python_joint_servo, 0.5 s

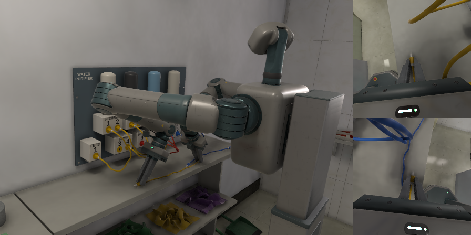R joints 92 17 -118 120 -98 96 10, 454 -169 16, 4 -51 -86, -100 -8 0, 14. L joints 94 25 -121 122 -102 93 4, 473 225 16, 5 49 -87, 100 -8 1, 14. Torso joints 725. Camera -341 969 590, 63 -74 -25, -75 -66 6
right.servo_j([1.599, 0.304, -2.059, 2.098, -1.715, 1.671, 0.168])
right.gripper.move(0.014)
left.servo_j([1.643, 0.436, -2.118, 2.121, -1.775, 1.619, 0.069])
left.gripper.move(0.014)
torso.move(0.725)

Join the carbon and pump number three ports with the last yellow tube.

right.servo_j([1.605, 0.308, -2.052, 2.106, -1.708, 1.669, 0.169])
right.gripper.move(0.000)
left.servo_j([1.652, 0.438, -2.114, 2.127, -1.768, 1.623, 0.066])
left.gripper.move(0.000)
